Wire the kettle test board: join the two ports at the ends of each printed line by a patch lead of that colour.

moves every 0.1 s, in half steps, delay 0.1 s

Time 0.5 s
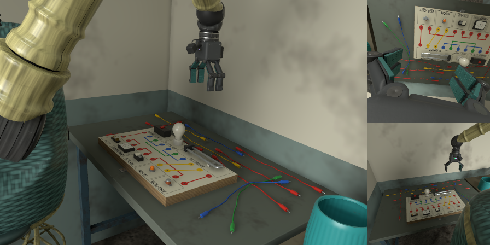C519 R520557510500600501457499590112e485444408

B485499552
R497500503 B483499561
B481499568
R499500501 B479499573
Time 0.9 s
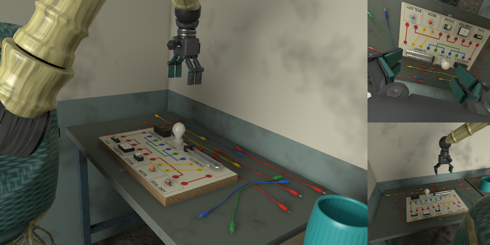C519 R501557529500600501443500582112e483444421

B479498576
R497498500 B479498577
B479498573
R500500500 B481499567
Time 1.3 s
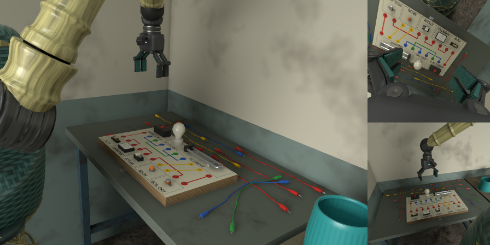C519 R469557550500600501426500567112e476444440

B483499559
B486499550
B489499540
R501500499 B492500527
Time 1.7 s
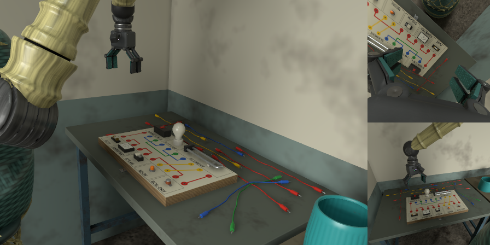C519 R443557560500600501416500554112e467444454

B496500513
R506500497
hold
hold
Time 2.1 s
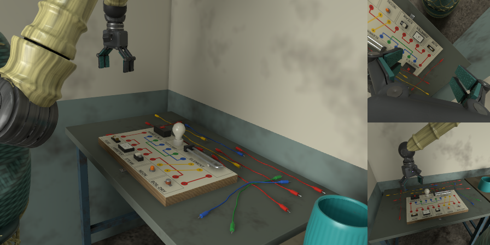C519 R438557561500600501414500551112e465444457

R497498500
hold
hold
R515512481494502503500
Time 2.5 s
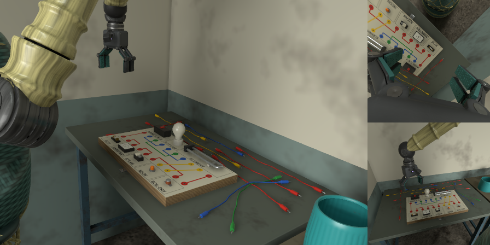C519 R438556561500600501414500551112e465444457

R532526458488502508500
R552538438482504510500
R564544424479506513494e573528477
R565548417476506516500e582534475
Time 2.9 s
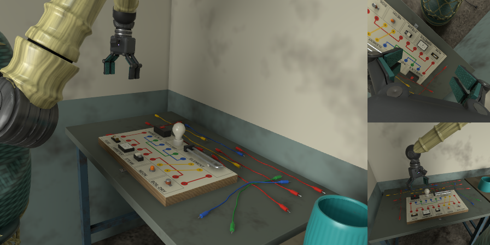C519 R446563551494599492415500553112e472446455

R567550416474504516491e579536475
R568548415474504516500e574538474
R569548412474506516493e572540470
R570548413475506514500e570540470
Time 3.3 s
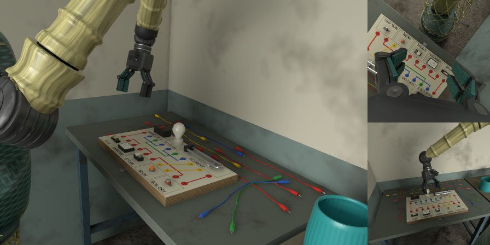C519 R460573533482595475417499556097e489453448

R570548413475506514493e568544471
R568548415475504517500
R568548415475504517493
R570548413475506517500
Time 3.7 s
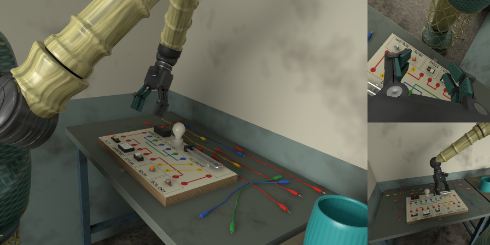C519 R475583514469586460420499560082e504463441

R570546413476506516494e556550469
R571546415476504516500e556554469
R571548415475504517493e552554475
R570546416475504517500e547552477
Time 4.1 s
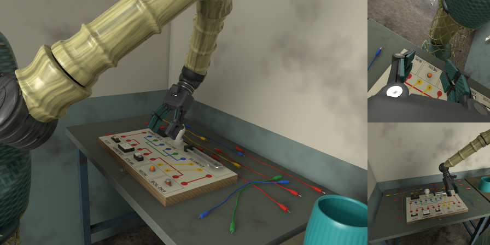C519 R490594495456573448423499563068e516473433

R568546415475504517493e544554477
R570548413478506517500e542556478
R571548415478506517496e539556481
R571550417478504517500e538560485
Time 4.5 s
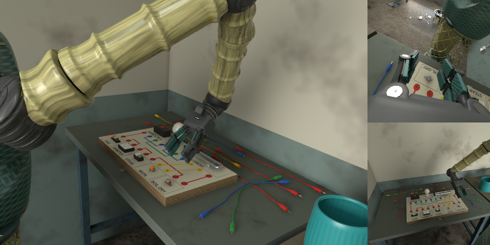C519 R505604477445557440426499567053e526485427

R567554419478504517500e536564489
R564556421478504517500e534564493
R559554428482504516500e531564499
R550548442485502513500e524554503
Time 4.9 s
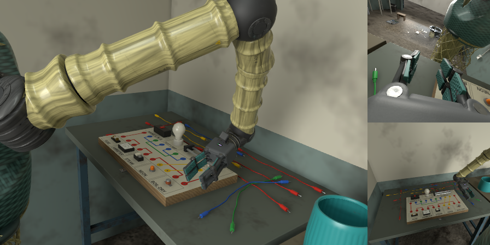C519 R519616460435539435429499570051e534499424

R536538457488500508500e518544505
R518520478493500504500
R505504493
hold
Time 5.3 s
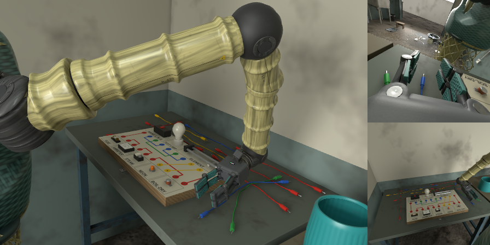C519 R526622452432530433430500571051e538508424

hold
hold
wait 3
R497498503
hold
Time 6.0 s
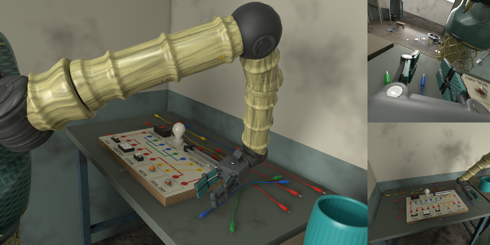C519 R526622452433531433429500571051e538508424

hold
hold
R503514503501496499486
R505530506503492497474
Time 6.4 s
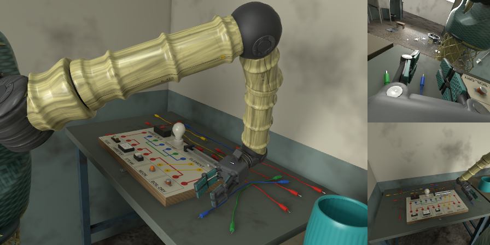C519 R525622452433531433429500571051e538508424

R507542510504490496500
R505546509504492496500
R501538504e506526519
R501528501501498499500e505522509
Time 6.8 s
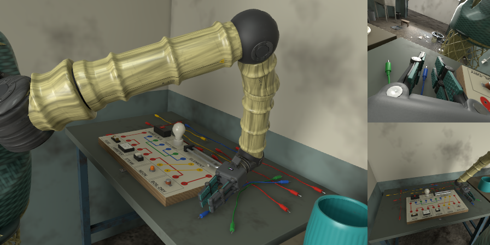C519 R527630454437534430425500566026e539512430

R500516500
hold
hold
hold
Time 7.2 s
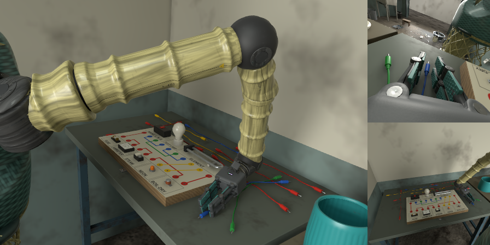C519 R527634454438534429425500566025e539515432

hold
R497498500
R497494500
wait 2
R499502499
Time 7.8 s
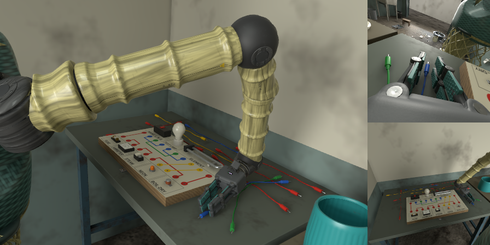C519 R527633454438534429425500566025e539514431

R499508499
hold
R499504501500500500490
R499504501500500500490
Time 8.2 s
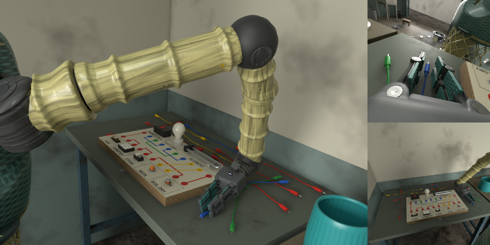C519 R527634454438534429425500566025e539514432

R499504499501500499490
R499504499501500499492
R499504499501500499493
R500504500500500500494
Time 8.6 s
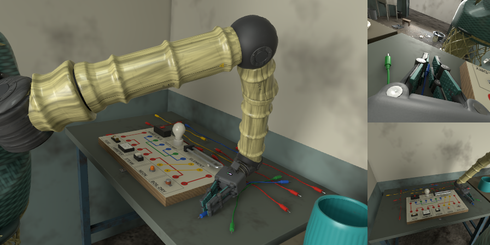C519 R527634454438534429425500566011e539514432

R500500500500500500494
R499482499501500499495
R499456499503500497500e495466470
R499424499506502495500e489444448
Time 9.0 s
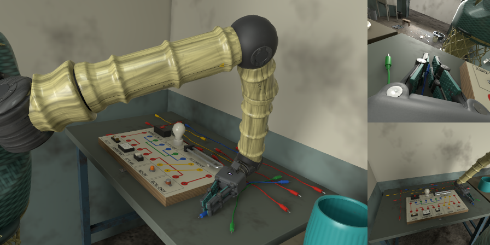C519 R527633454438534429425500566011e539513431

R500408497510504491500e481428431
R502404496513506488500e470414436
R502408493515506487500e451396463
R502404493516506485500e428374489
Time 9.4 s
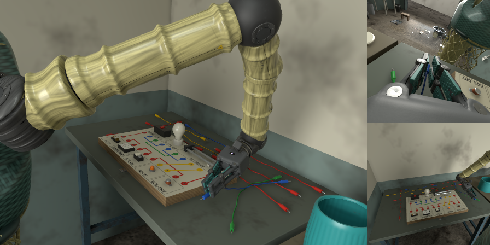C519 R527615453439544434426500568011e535498418

R502396493517506482500e409362504
R503390492518506481500e395360506
R505388490518508478500e398380476
R506386492518508478500e410404436
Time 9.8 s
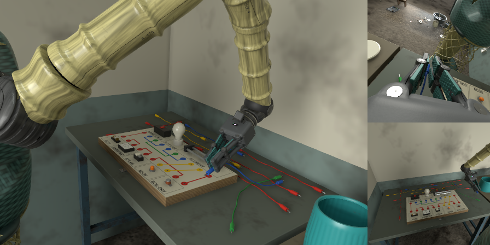C519 R528593451442559444430499571011e517470416

R505388490520508480500e415422423
R502400496518508481500e408424454
R497424508515506481500e415436483
R495444518512506481500e424448496
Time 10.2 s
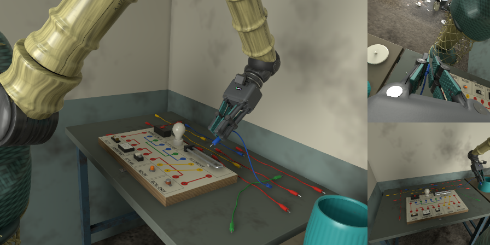C519 R529570449450575458435499576011e496451403

R495452518514506482500e415446519
R490462525518508481500e398440551
R474488561523510472500e393444566
R461520591525510465500e401458578
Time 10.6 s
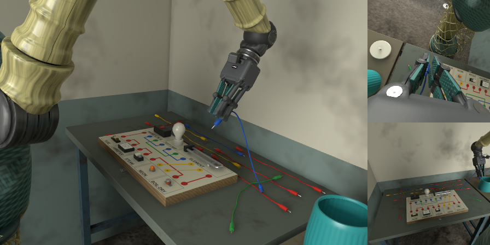C519 R528560453459586469439499579011e478439408

R459548596523510469500e417474590
R465564590520510474500e446490581
R467570586518508476500e471500561
R465568587518508476500e479502554
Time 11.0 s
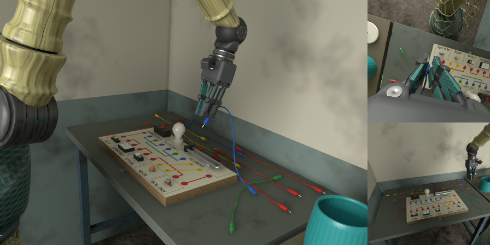C519 R520568472479597485444501583011e461433426

R461568589518508476500e480504561
R462568590517508474500e476508570
R464568589517508474500
R464568589516508475500
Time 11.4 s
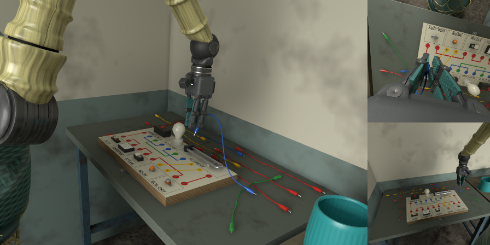C519 R513582491497600497449501586011e455434441

R461568589516508475500
R461568589516508475500
R464568589514508474500
R466570585514508474500
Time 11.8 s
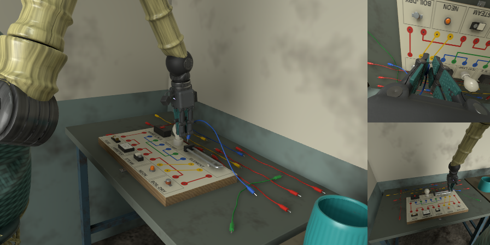C519 R506597510515599507455501589011e447440462

R473570572511506479500
R483566553509504486500
R497560532506502492500
R505548514
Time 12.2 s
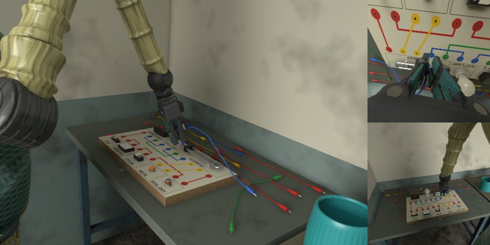C519 R501611525531594513459501591011e436451485

R503524506
hold
hold
hold
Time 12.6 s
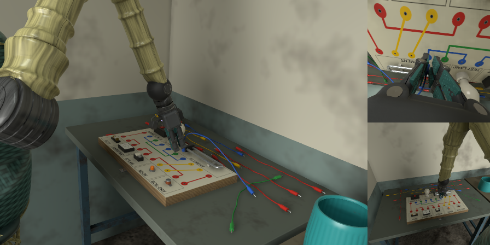C519 R502617527532594514459500591011e438456490

R500502500
hold
hold
hold
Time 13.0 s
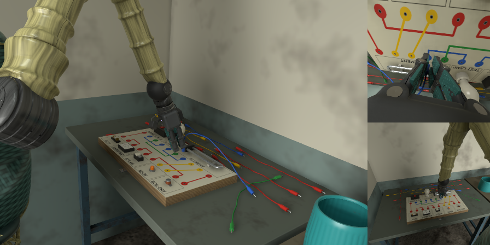C519 R502617527532594514459500591011e438456490

R500508497
R502516493
R502518493
R500516494
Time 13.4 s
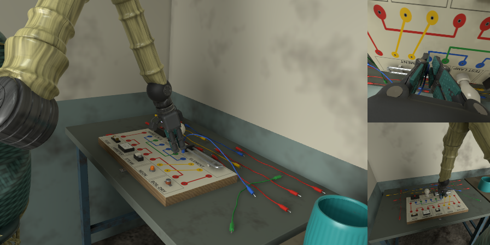C519 R502619526532594514459500591011e439457491

R500516497
R500514500
R500510500
hold
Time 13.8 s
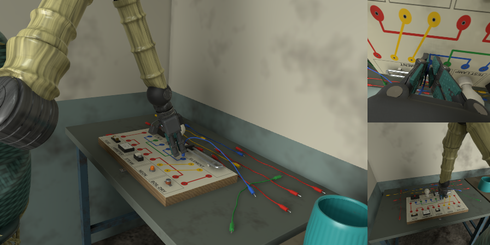C519 R502621526533593515459500591011e441458493

hold
R500500500
R500492500
R500494503
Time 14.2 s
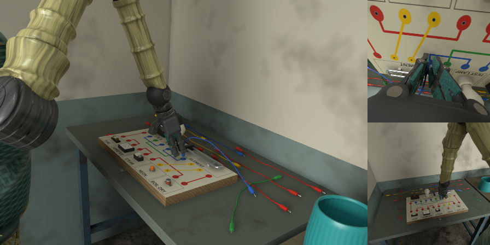C519 R502621526533593515459500591011e441458493

R498498504
R497508503
R499512501
R500510500
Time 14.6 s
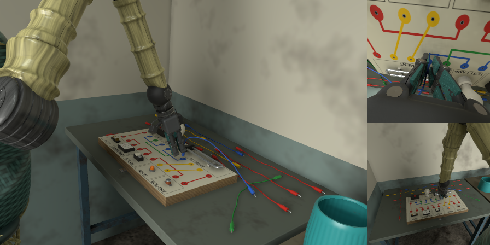C519 R502621526532594514459500591011e441458493

hold
hold
R500498500
R500490500
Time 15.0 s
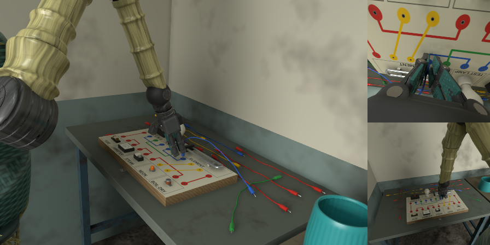C519 R502621526533593515459500591011e440459493

R502492496
R502500493
R500510494
R501514499
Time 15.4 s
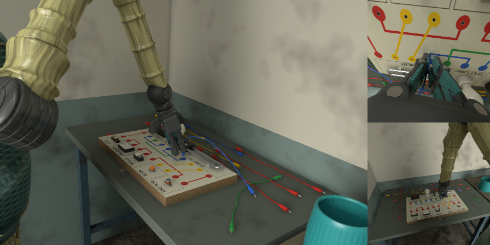C519 R502621525532594514459500591011e441458492

hold
hold
hold
R500498500
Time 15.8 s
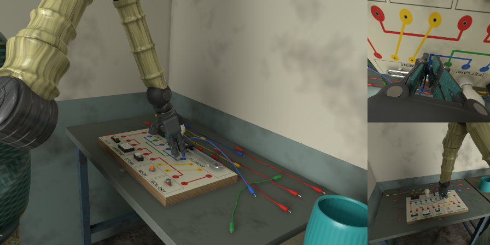C519 R502622525533593515459500591011e441458493

R500492500
R503492503
R501500504
R501508504
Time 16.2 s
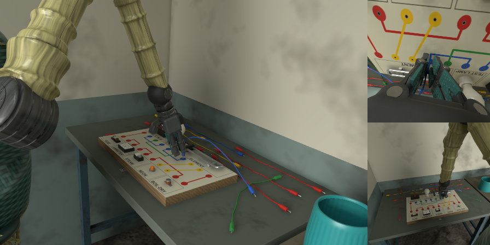C519 R503621525532594514459500591011e441458492

R500512503
R500508500
R499508499
hold
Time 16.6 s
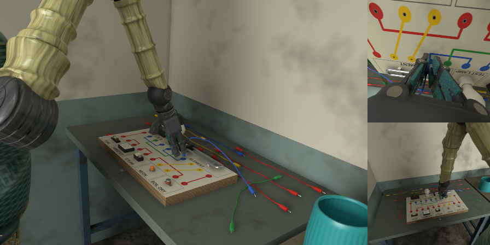C519 R503622526533593515459500591011e441459493

hold
R500498500
R500490500
R496490498
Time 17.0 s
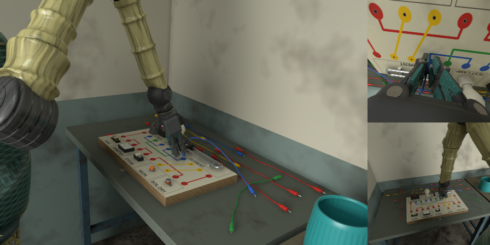C519 R503622526533593514459500591011e441458493

R490498495
R492510497
R496516498
hold
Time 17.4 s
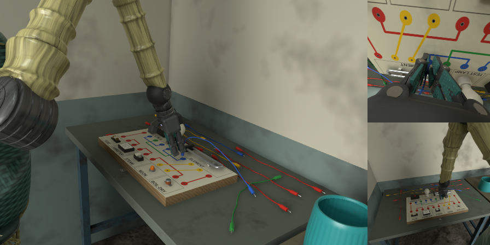C519 R502621525532594514459500591011e441458492

hold
hold
hold
R500498500
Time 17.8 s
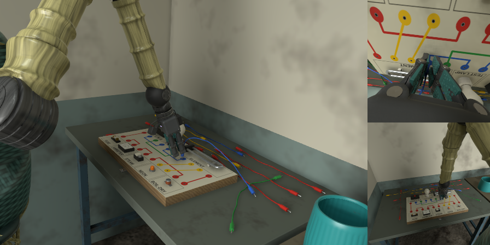C519 R502622525533593515459500591011e440458493

R501490501
R504490504
R504498507
R503510506
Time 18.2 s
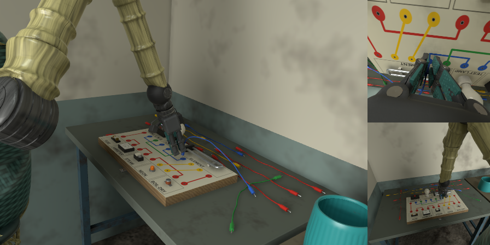C519 R502620526532594514459500591011e441457492

R503514503
R500510500
hold
hold
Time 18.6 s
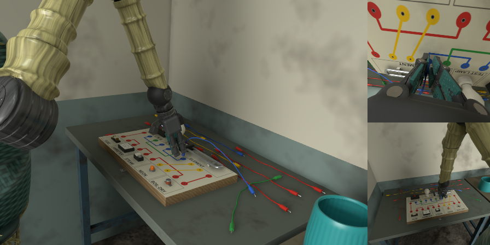C519 R503622527533593515459500591011e441459493

hold
R499496499
R501488499
R503490495
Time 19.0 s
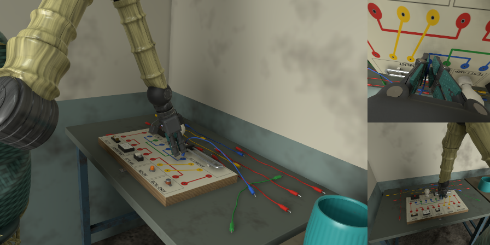C519 R503621527532594514459500591011e441459493

R502500490
R500510494
R501514499
R500510500
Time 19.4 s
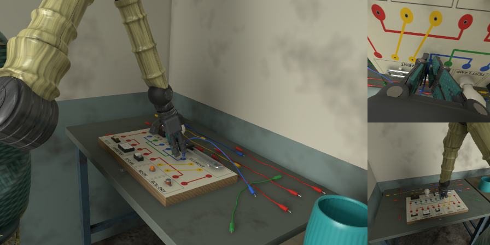C519 R503622525532594514459500591011e442458492

hold
hold
hold
R500498500
R500490500
